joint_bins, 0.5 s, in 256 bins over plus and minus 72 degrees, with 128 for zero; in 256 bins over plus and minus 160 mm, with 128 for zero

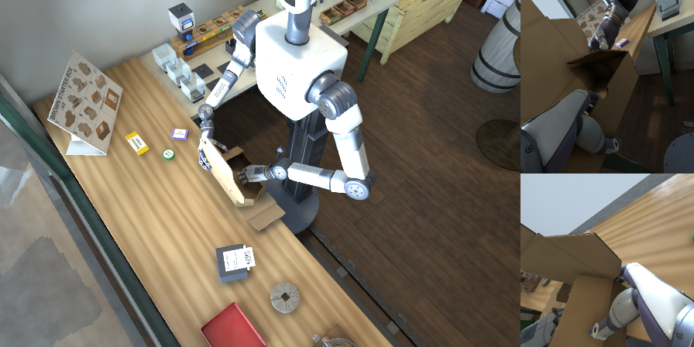R joints -23 29 -13 97 95 -38 1, 337 -127 881, -11 93 -34, 96 1 -29, 96, tips 15 -11 122, 20 94 127, 4 106 125, -12 107 121, -28 104 102. L joints -4 36 -64 107 -8 -27 34, 248 14 810, 4 -20 -98, -67 73 -17, 59, tips 15 -12 124, 21 -84 125, 4 -90 124, -12 -82 121, -28 -82 109. Torso joints 883. Base. Camera 759 662 2244, -33 -39 -86, -78 63 2

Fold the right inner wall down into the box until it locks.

123 113 135 122 138 134 91 253 128 127 128 129 134 127 128 128 128 128 128 128 128 128 128 128 128 128 128 128 128 128 150 128 128 128 128 128 128 128 128 128 128 128 128 128 128 128 128 128 128 128
